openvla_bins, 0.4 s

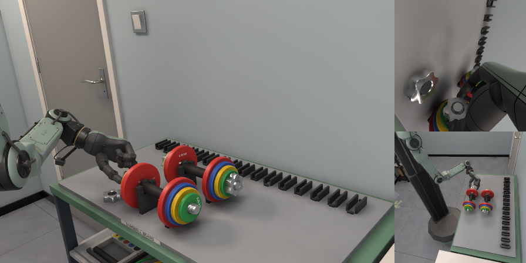R -192 131 1093, 59 64 -50, 69 -8 72, 29, tips 15 20 148, 23 84 150, 8 54 75, -14 52 67. Base. Camera 554, -8 -94 -33

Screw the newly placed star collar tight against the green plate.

128 128 128 168 139 90 31 130 128 128 128 129 129 128 128 128 128 128 128 128 128 128
